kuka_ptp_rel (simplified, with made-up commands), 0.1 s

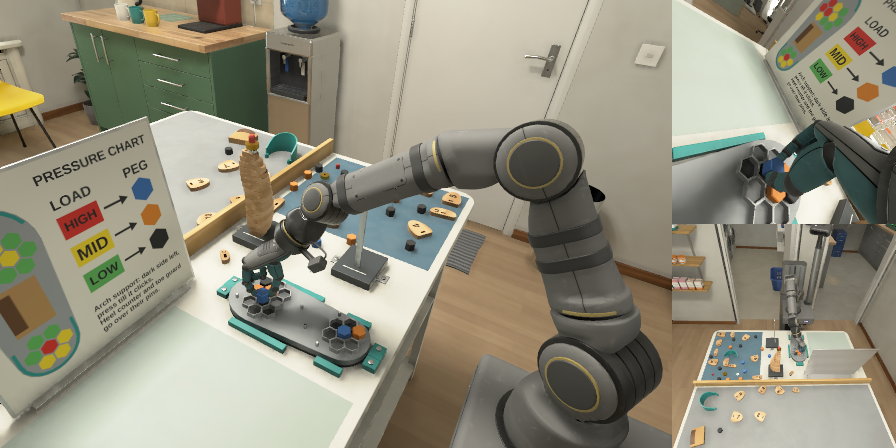R joints 30 30 28 100 22 25 -57, 561 15 54, 1 0 -100, 86 51 1, 9, tips 13 24 104, 13 53 105, 6 38 53. Torso joints 515. Base. Camera 211 438 596, 36 -73 -58, -87 -49 7

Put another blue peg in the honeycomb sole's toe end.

PTP_REL {A1 -0.01, A2 0.22, A3 -0.02, A4 -0.10, A5 -0.02, A6 -0.09, A7 -0.09}
GRIP(0.0)
